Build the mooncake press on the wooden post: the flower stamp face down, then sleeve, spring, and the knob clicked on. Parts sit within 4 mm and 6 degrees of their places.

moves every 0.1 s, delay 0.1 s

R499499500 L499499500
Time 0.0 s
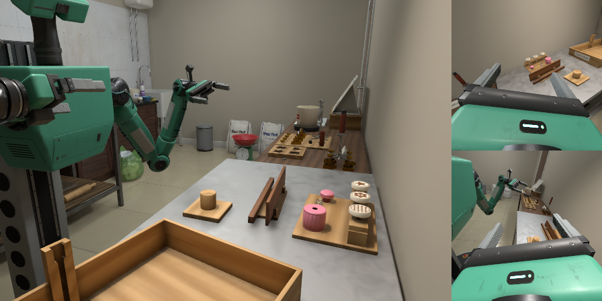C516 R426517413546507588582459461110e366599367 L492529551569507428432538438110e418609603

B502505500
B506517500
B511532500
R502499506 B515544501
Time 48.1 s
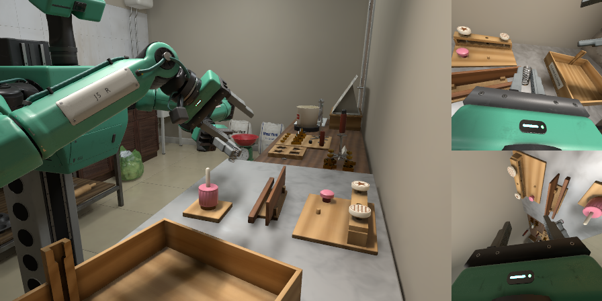C516 R506535418573560533433571521071e407538339 L503559450560529425426486435018e496544579

L458499506489513479500
L468501505492509484500
L480501503495506490500
L491500501498503495500
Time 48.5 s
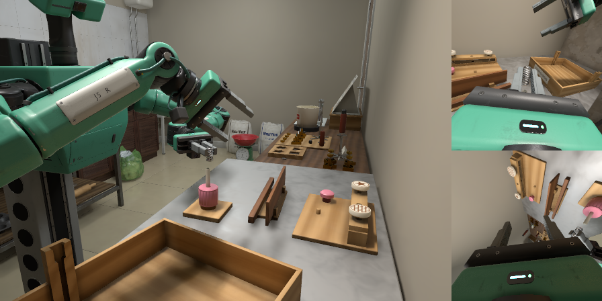C516 R506535418573560533433571521071e407538339 L488559452551503414414499449018e489558587

L497500500
hold
hold
hold
hold
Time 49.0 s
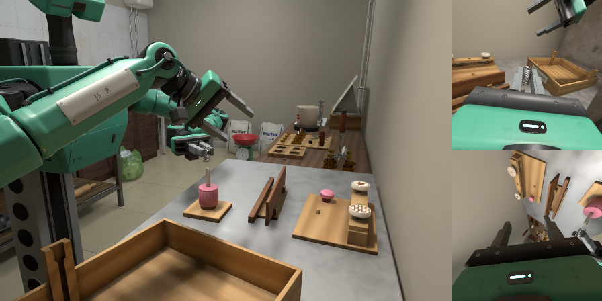C516 R506535418573560533433571521071e407538339 L486559452550501413413500450018e488560588

hold
L500499500
hold
L500499500
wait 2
L500505500499500500500
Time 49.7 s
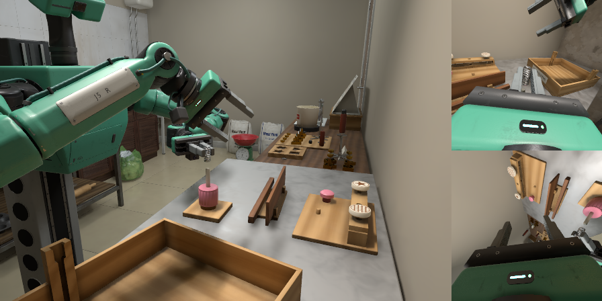C516 R506535418573560533433571521071e407538339 L487559452550501413413500450018e488560588

L500512500
L500516501e496508501
L499516501
L499517500
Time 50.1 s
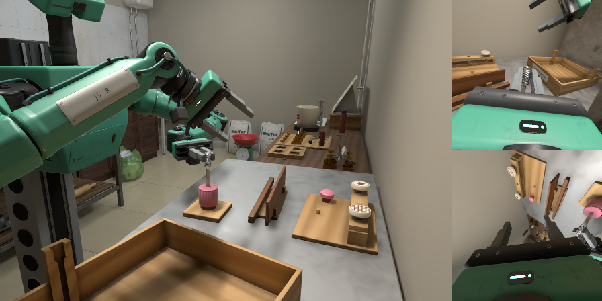C516 R506535418573560533433571521071e407538339 L487563452550500413413500450018e487563589

L499517500
L499517501
L499517501
L499517501
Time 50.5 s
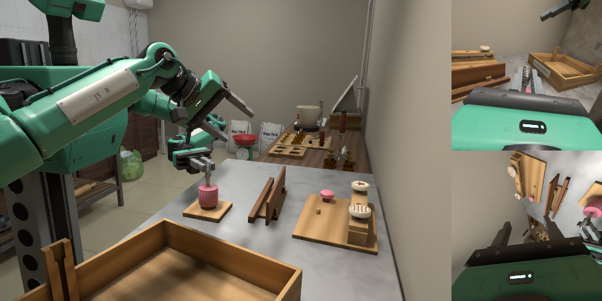C516 R506535418573560533433571521071e407538339 L487571452550500413413500450018e484567589

L499515500
L500511500
L499507500
L499503501
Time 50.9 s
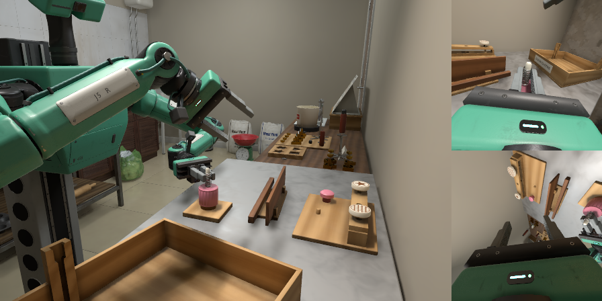C516 R506535418573560533433571521071e407538339 L487577452550500413413500450018e482572590

hold
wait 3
L499499500500500500500
hold
hold
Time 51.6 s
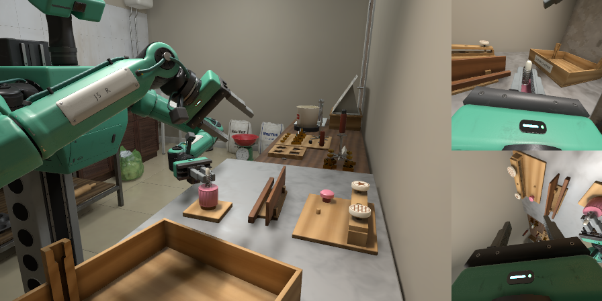C516 R506535418573560533433571521071e407538339 L487577452550499413413500450018e481572590

hold
L499499501500500500540
L500499501500500500540
L500499501500500500536
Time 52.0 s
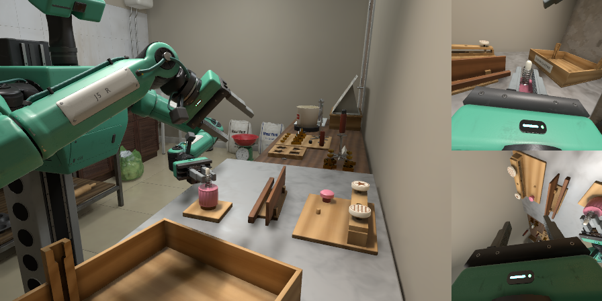C516 R506535418573560533433571521071e407538339 L487577452550499413413500450034e481572590

hold
hold
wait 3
L498494501
L498485503501500500500
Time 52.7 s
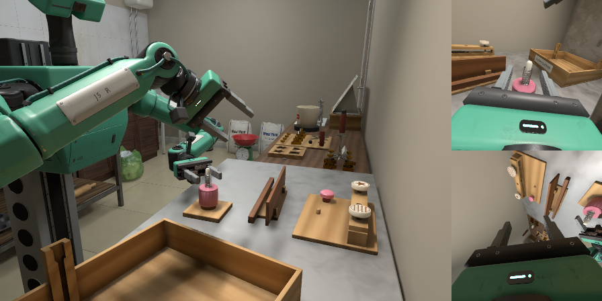C516 R506535418573560533433571521071e407538339 L487577452550499413413500450060e481572590

L502471505502499502500
L509462507503497504500
L521472507506494507500
L533488507509491510500
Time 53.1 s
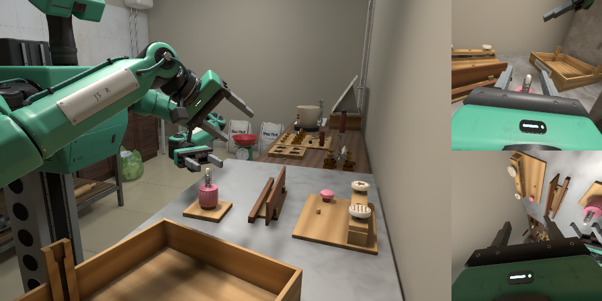C516 R506535418573560533433571521071e407538339 L489567454552503414414499448060e485564590

L540499506511489512500
L540503506511489513500
L539504506511489513500
L538505506511489513500
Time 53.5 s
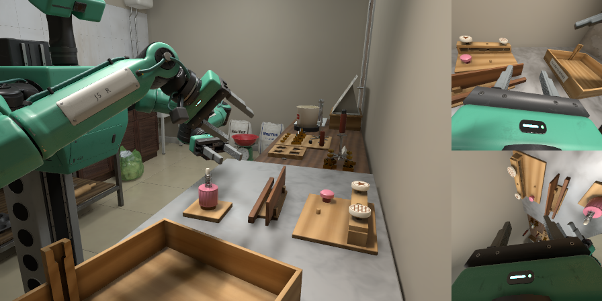C516 R506535418573560533433571521071e407538339 L505565456561525425423494436060e491550588

L537505506511489513500e511471487
L538505507511489512500e510471486
L538504507511489512500e509476485
L537505507511490513500e508480483
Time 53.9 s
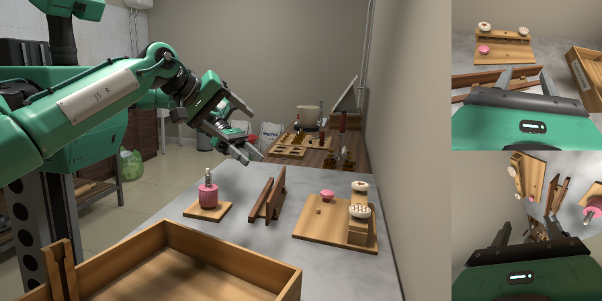C516 R506535418573560533433571521071e407538339 L519567457565545438434493425060e496538583

L539506508511490513500
L542508508511489513500
L546512509510490512500
L548516508509492510500
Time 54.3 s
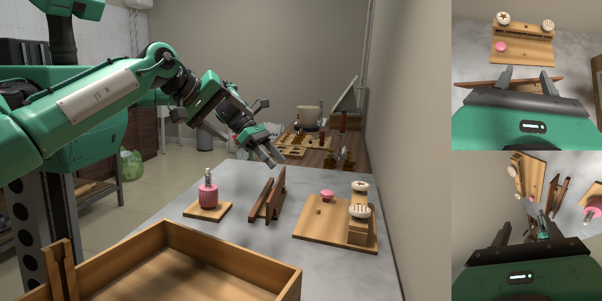C516 R506535418573560533433571521071e407537339 L539571460562568460449496414060e499530575

L550521509507494507500
L549525508504495504500
L545528507
L540528506
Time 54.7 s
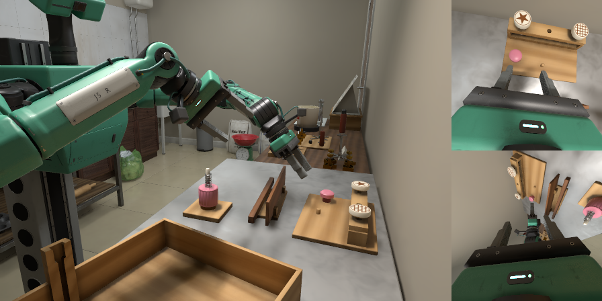C516 R506535418573560533433571521071e407537339 L560580463557578474458500409060e501531566

L529522504
L518513503500500499500
L507506502
L502501501
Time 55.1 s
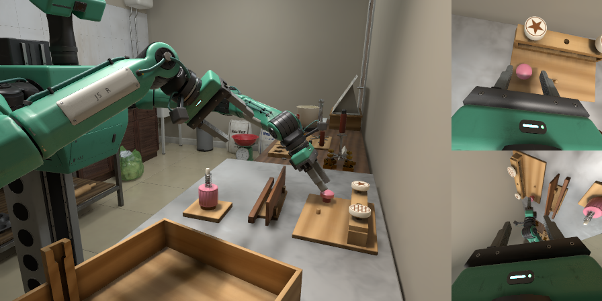C516 R506535418573560533432571521071e407537339 L573589464557578474459500409060e501536561

hold
L499499501500500500500
L499499501
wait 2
L500503500
L501508500
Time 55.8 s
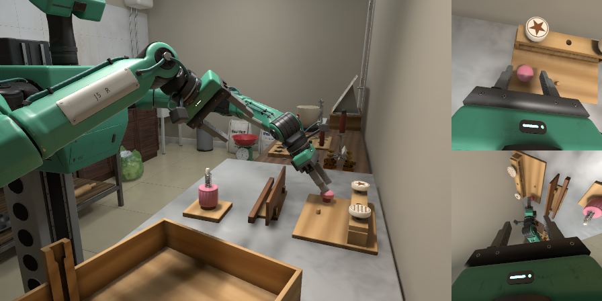C516 R506535418573560533433571521071e407537339 L575590464557578475459501409060e501536561

L503514500
L504516500
L503515500
L502510500
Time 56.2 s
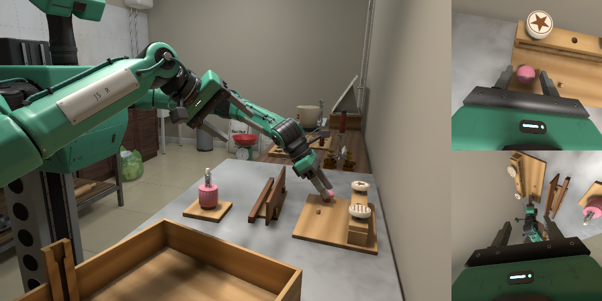C516 R506535418573560533433571521071e407537339 L576596464557578475459501409060e501539559

hold
hold
L499499501
hold
hold
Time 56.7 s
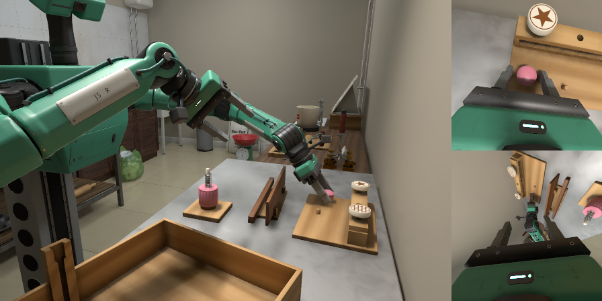C516 R506535418573560533433571521071e407537339 L577598463557578475459501409060e501540559

hold
L499499500499500500468
hold
L499499501
hold
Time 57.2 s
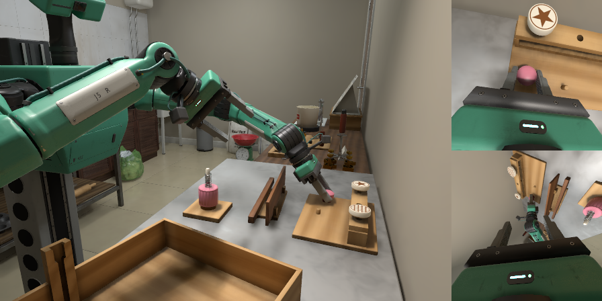C516 R506535418573560533433571521071e407537339 L577598463557578474459500409039e501541559

hold
hold
L499492500
L499483500
L497469500500501500500e502483501
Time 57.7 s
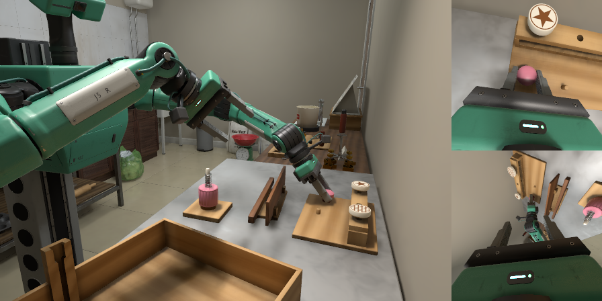C516 R506535418573560533433571521071e407537339 L577598463557578474459500409038e501540559

L493459500
L482454498500503500500
L470458496500505500500
L459467495500507500500
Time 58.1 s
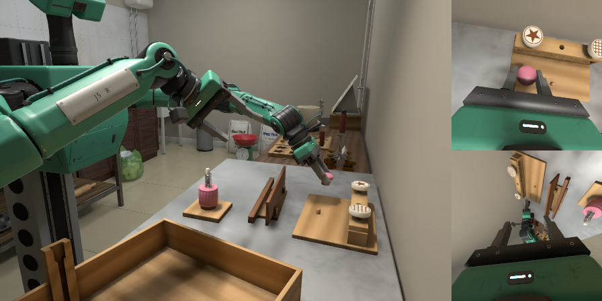C516 R506535418573560533433571521071e407538339 L573582463556578473457500410038e501532562

L452477493500508500500
L449484492500509500500
Re502501501 L447486492501510500500e498491511
L446486492501509501500e498489508
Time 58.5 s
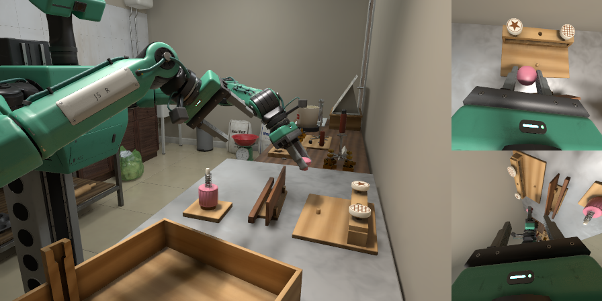C516 R506535418573560533433571521071e407538339 L554571460553578466447500415038e500527569

L446486492500509501500
L446487492500509500500
L446487492500509500500
L446488492500509501500
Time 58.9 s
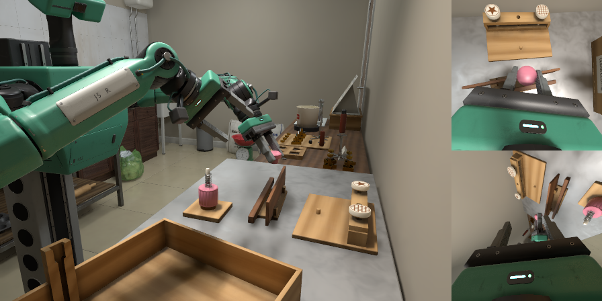C516 R506535418573560533433571521071e407538339 L532566457549578460436501423038e499523573

L446490492500508501500
L446493492500506500500
L445495492500504500500
L448498493
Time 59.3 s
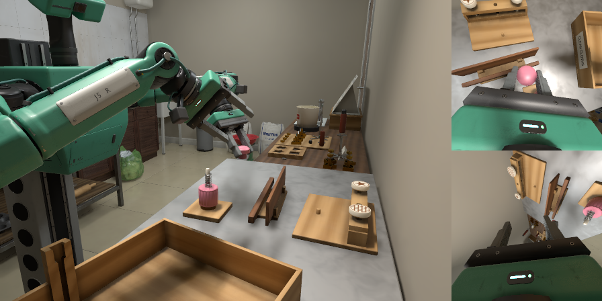C516 R506535418573560533433571521071e407538339 L509561455544578455428501431038e499521571

L453500494
L465501496
L478500498
L489500500
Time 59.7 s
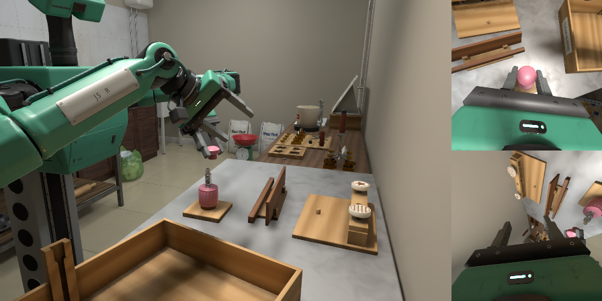C516 R506535418573560533433571521071e407538339 L490561452543578454427501432038e501520564

hold
hold
hold
hold
L500505500
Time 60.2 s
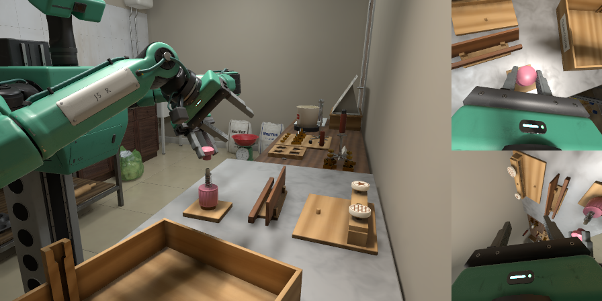C516 R506535418573560533433571521071e407538339 L487561452543578454427500432038e501520563

L500512500
L500515500
L500514500
L500513500
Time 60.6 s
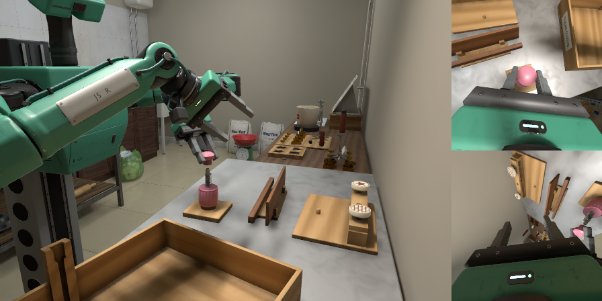C516 R506535418573560533433571521071e407538339 L488566452543578454427500432038e501522562

L499513501
L499512501
L499509501
L499508501
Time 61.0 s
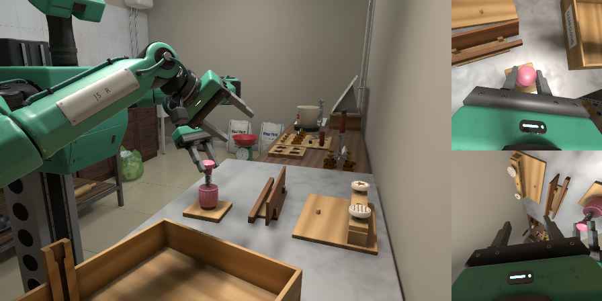C516 R506535418573560533433571521071e407538339 L488571452543578454427500432038e501526562

L499510501
L500511501
L500510501
hold
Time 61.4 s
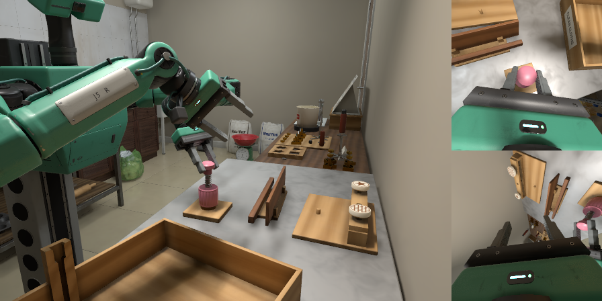C516 R506535418573560533433571521071e407538339 L488572452543577453427500432038e501526562

hold
L500507501
L500503501
L500500501
L500497502
hold
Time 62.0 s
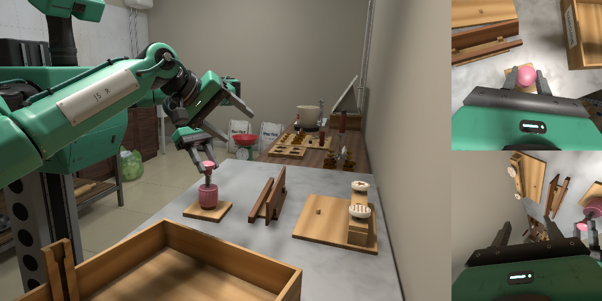C516 R506535418573560533432571521071e407538339 L488572452543578454427500432038e501526562

hold
L499497501
L499498501
hold
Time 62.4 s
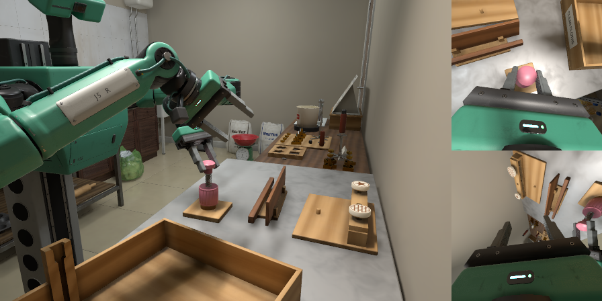C516 R506535418573560533433571521071e407538339 L488571452543578454427500432038e501526563

hold
hold
L499501501
L499502501
hold
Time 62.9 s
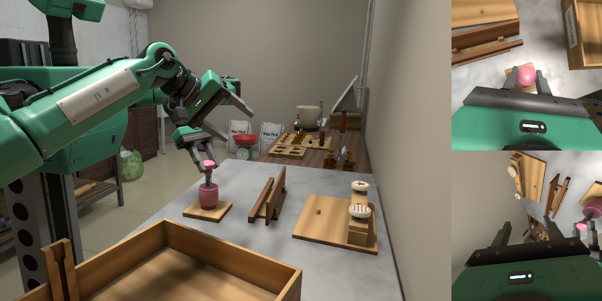C516 R506535418573560533433571521071e407538339 L488571452543578454427500432038e501526563

L499500501
hold
hold
L499500501500500500526
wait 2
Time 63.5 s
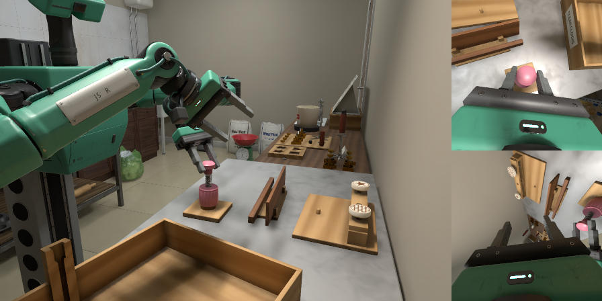C516 R506535418573560533433571521071e407538339 L488572452543578454427500432053e501526563

hold
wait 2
L497494503
L494486506
L491475510
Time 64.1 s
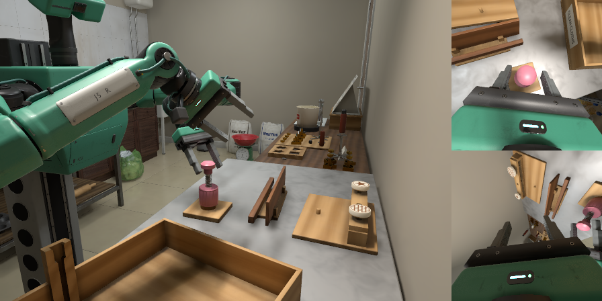C516 R506535418573560533433571521071e407538339 L488571452543578454427500432064e501526563

L489465512
L489459512500500501500e496473508
L490458510e496473508
L493467507e496479504
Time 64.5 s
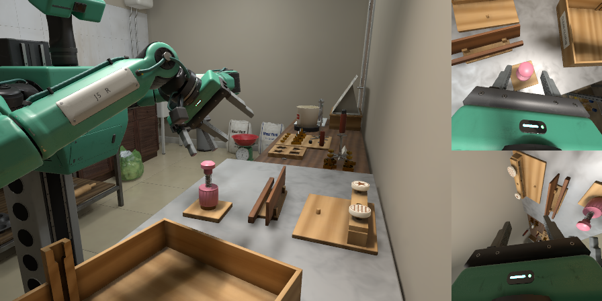C516 R506535418573560533433571521071e407538339 L484558457542578454427500432064e500517566

L496479504
L498489502
hold
hold
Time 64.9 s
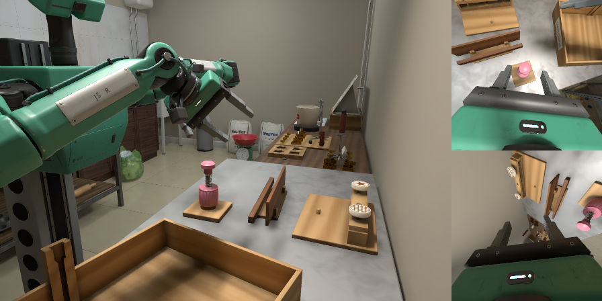C516 R506535418573560533433571521071e407538339 L482548459542578454427500432064e499510567

hold
hold
hold
hold
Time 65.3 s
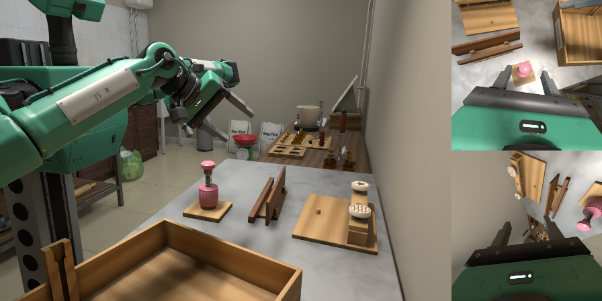C516 R506535418573560533433571521071e407538339 L482548459542578454427500432064e499510567

hold
hold
hold
hold
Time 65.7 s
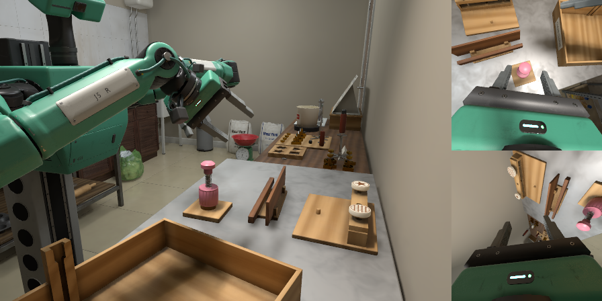C516 R506535418573560533433571521071e407538339 L482548459542578454427500432064e499510567

done
